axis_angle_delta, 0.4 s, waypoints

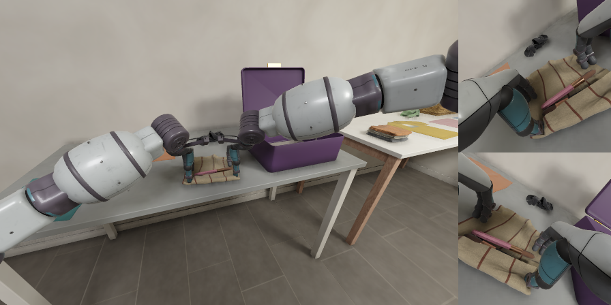R 852 -210 821, 1 4 -100, 100 -9 1, 60, tips 21 17 153, 30 97 155, 6 97 154. L 868 -26 820, 0 -3 -100, -100 9 0, 60, tips 21 -17 153, 30 -97 155, 6 -98 154. Base. Head -16 28. Camera 278 -25 1212, 85 -24 -47, -28 -96 0

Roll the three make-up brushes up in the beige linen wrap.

right position: -0.1 0.1 -0.3; rotation: -0.54 -0.76 -0.37 0.1; gripper: 6.8; thumb: 0.1 -0.4 0.0; index: 0.0 0.2 0.0; middle: 0.0 0.3 0.0
left position: -0.2 -0.1 -0.3; rotation: 0.13 0.99 -0.08 0.1; gripper: 6.9; thumb: 0.1 0.4 0.0; index: 0.0 -0.3 0.0; middle: 0.0 -0.5 0.0
base: 0.0 0.0 0.0
